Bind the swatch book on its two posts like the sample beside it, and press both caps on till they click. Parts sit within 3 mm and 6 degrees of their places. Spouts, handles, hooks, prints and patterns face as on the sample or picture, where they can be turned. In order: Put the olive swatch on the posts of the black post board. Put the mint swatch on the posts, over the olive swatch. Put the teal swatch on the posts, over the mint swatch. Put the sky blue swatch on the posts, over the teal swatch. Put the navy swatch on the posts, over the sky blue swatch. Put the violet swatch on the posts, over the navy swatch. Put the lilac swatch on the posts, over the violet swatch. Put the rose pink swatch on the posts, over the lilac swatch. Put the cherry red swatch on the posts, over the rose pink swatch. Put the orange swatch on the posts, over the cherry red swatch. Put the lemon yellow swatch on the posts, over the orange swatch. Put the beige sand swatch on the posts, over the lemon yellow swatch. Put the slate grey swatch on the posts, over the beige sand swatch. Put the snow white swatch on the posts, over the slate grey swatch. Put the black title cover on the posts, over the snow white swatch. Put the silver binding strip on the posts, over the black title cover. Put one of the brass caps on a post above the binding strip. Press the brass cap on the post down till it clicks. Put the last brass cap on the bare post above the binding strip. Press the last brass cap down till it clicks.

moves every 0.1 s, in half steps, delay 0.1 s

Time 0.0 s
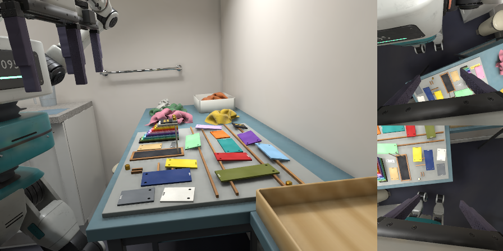C515 R434507367500600500483500401128e400453301 L423501427500600500517500599128e419447501

hold
B505500497
B517500488
B533499477
B545499469
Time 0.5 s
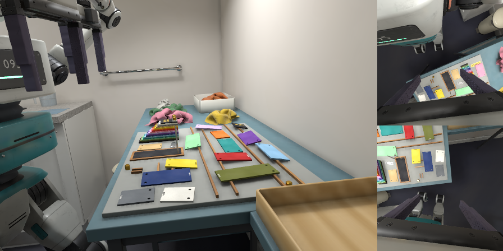C515 R437507364500600500481500402128e401453300 L428501425500600500519500598128e423447499

B552499465
B551498465
R498500499 B544498469
B532499477
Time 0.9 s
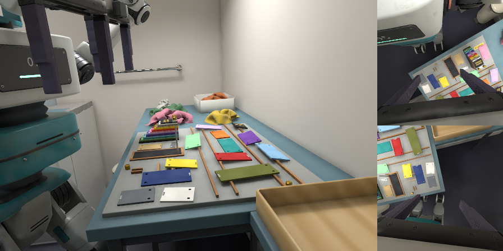C515 R453507352500600500472500404128e411453291 L449501413500600500528500596128e454447487

B517500488
R497498505
hold
hold
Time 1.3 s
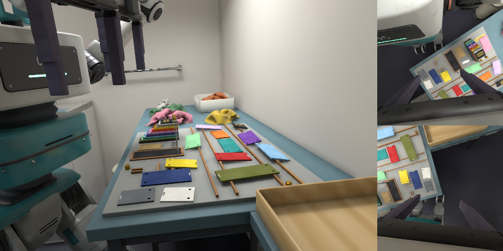C515 R459507345500600500467500405128e415453286 L458501406500600500533500595128e466447480

hold
hold
hold
L503502499500500500460
L523516493500496500460
